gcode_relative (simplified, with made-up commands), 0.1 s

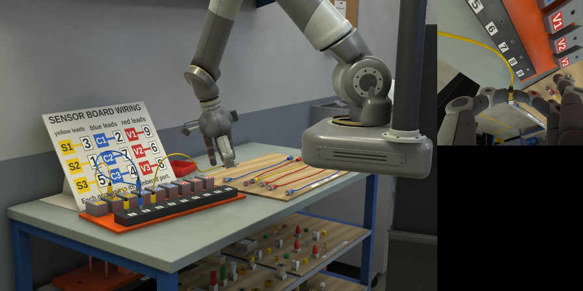R 445 -108 120, -22 -18 -96, 55 -84 3, 7, tips 0 -15 158, 30 95 176, 0 15 159, -30 94 176. Base. Camera -159 1385 506, 38 -90 -20, -92 -39 1

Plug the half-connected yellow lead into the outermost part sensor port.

G91 G1 X14.2 Y12.1 Z17.2 A0.0 B-0.1 C-1.3 S0.0
M100 (thumb) 0.0 1.0 -1.0
M100 (middle) 0.0 -1.1 -1.0
